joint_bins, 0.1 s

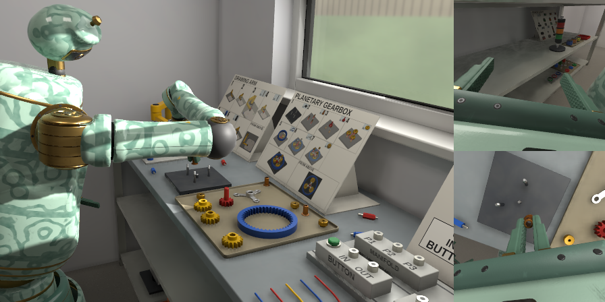R joints 102 12 -81 104 -145 109 25, 522 40 858, 28 16 -95, 49 -87 0, 13. L joints -33 20 20 88 164 -89 59, 232 310 607, 69 -72 -7, -71 -66 -25, 110. Torso joints 162. Base. Camera 24 -1100 1276, 45 84 -30, 88 -47 1

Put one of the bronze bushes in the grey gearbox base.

126 128 127 128 126 126 129 0 128 128 128 128 128 128 128 255 128 128 128 128
